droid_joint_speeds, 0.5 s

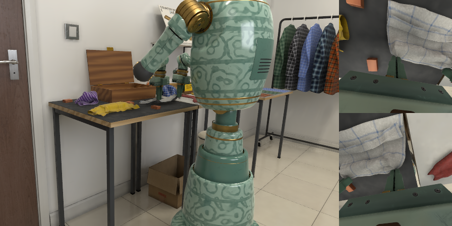R joints 37 30 -52 111 87 -121 -74, 395 -126 850, 4 11 -99, -11 -99 -11, 2. L joints 46 14 -63 98 85 -125 -75, 411 33 849, 4 -4 -100, -8 -100 3, 2. Torso joints 359. Base. Camera -597 1108 1094, 64 -74 -22, -75 -66 4

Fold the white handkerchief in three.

[-0.20, 0.10, -0.07, 0.28, -0.20, 0.06, 0.09, 0.97, -0.13, 0.11, -0.17, 0.33, -0.09, -0.01, 0.26, 0.97, 0.001, 0.000, 0.000, 0.000]
